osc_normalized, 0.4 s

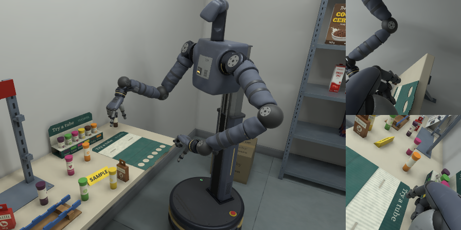R 571 -138 913, -5 7 -100, 82 57 0, 72, tips 15 -12 123, 15 105 124, 7 43 74, -10 40 69, -21 39 61. L 344 152 833, 37 -52 -77, 25 85 -46, 72, tips 15 12 123, 15 -105 124, 6 -44 75, -10 -40 66, -21 -39 60. Base. Camera 888 1129 1502, -43 -82 -39, -89 45 4

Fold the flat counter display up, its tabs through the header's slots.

[-0.001, 0.008, -0.220, 0.000, 0.000, 0.000, -0.49, 0.000, 0.000, 0.000, 0.000, 0.000, 0.000, 0.000, 0.000, 0.000, 0.000, 0.006, -0.017, 0.000, 0.000, 0.000, 0.003, 0.005, -0.214, 0.000, 0.000, 0.000, -0.49, 0.000, 0.000, 0.000, 0.000, 0.000, 0.000, 0.000, 0.000, 0.000, 0.000, 0.000, 0.000, 0.000, 0.000, 0.000, 0.000, 0.000, 0.000]
